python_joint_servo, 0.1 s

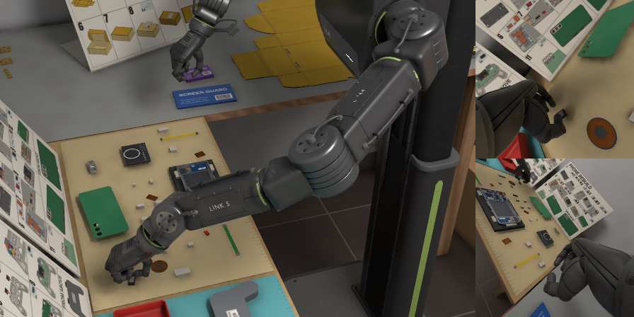R joints 95 86 -123 136 41 -41 48, 389 -268 128, 0 0 -100, 93 36 0, 7, tips 15 25 91, 15 54 91, 6 36 62, -8 34 55, -18 33 50. L joints 71 37 -104 64 67 -26 28, 642 225 12, 0 0 -100, -96 29 0, 7, tips 15 -25 91, 15 -54 91, 5 -36 62, -8 -34 56, -18 -33 50. Torso joints 817. Base. Camera 749 1248 1084, -24 -75 -61, -95 31 0
right.servo_j([1.665, 1.505, -2.155, 2.367, 0.714, -0.720, 0.842])
right.gripper.move(0.007)
right.move_thumb(0.015, 0.025, 0.091)
right.move_index(0.015, 0.054, 0.091)
right.move_middle(0.006, 0.036, 0.062)
right.move_ring(-0.008, 0.034, 0.055)
right.move_little(-0.018, 0.033, 0.050)
left.servo_j([1.239, 0.638, -1.807, 1.122, 1.174, -0.450, 0.488])
left.gripper.move(0.007)
left.move_thumb(0.015, -0.025, 0.091)
left.move_index(0.015, -0.054, 0.091)
left.move_middle(0.005, -0.036, 0.062)
left.move_ring(-0.008, -0.034, 0.056)
left.move_little(-0.018, -0.033, 0.050)
torso.move(0.817)
base.move(0.000, 0.000, 0.000)

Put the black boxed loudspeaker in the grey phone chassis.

right.servo_j([1.664, 1.505, -2.155, 2.367, 0.713, -0.719, 0.843])
right.move_ring(-0.008, 0.033, 0.055)
right.move_little(-0.018, 0.032, 0.049)
left.servo_j([1.237, 0.616, -1.842, 1.095, 1.176, -0.418, 0.506])
left.gripper.move(0.008)
left.move_thumb(0.015, -0.025, 0.090)
